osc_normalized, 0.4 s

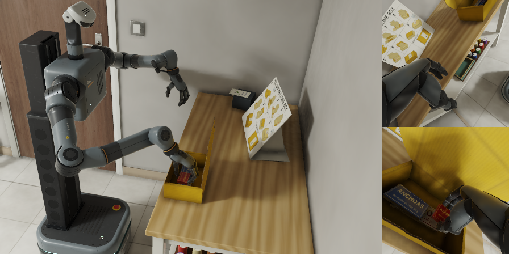R 592 -225 854, -1 0 -100, 100 0 -1, 40, tips 16 16 124, 26 73 125, 6 72 125, -15 70 121. L 429 309 919, -23 9 -97, -90 36 25, 69, tips 17 -4 124, 27 -89 125, 6 -89 125, -16 -89 121. Base. Camera 776 -1459 1870, -12 84 -53, 98 17 6

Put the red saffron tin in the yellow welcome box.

[0.003, 0.002, -0.210, 0.000, 0.000, 0.000, 0.47, 0.007, -0.005, -0.001, 0.000, 0.000, 0.000, 0.000, 0.000, 0.000, 0.000, 0.000, 0.000, 0.000, 0.000, 0.000, 0.000, 0.000, 0.000, -0.43, 0.000, 0.000, 0.000, 0.000, 0.000, 0.000, 0.000, 0.000, 0.000, 0.000, 0.000, 0.000, 0.000, 0.000, 0.000]
